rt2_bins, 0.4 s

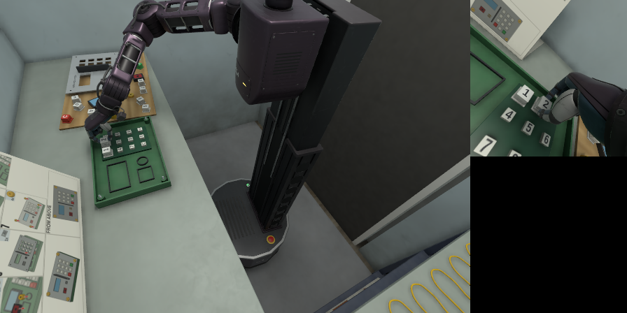R 563 -123 905, 0 0 -100, 100 10 0, 11, tips 13 23 104, 13 55 105, 6 38 53, -8 35 48, -18 35 43. Base. Camera 338 525 1501, -25 -59 -77, -95 31 7

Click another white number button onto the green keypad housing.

0 128 128 120 128 128 128 255 128 128 128 128 128 128 128 128 128 128 128 128 128 128 128 128 128 128
